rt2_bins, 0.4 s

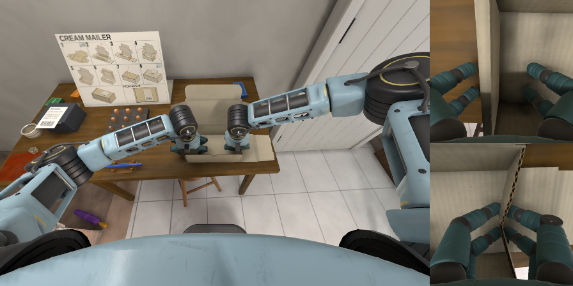R 460 -86 22, 21 -9 -97, -2 -100 9, 0, tips 18 -7 131, 19 8 125, -19 9 128, -19 -5 127. L 444 100 17, 15 5 -99, 2 -100 -5, 60, tips 19 38 120, 19 -38 120, -19 -38 120, -19 38 120. Base. Head 0 58. Camera 123 0 581, 53 0 -85, 0 -100 0

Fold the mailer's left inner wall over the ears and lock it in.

0 128 128 128 128 128 128 255 128 128 128 128 128 128 128 128 128 128 128 128 124 123 118 138 144 128 117 128 128 128 128 128 128 128 128 128 128 128 128 128 128 128 128 128
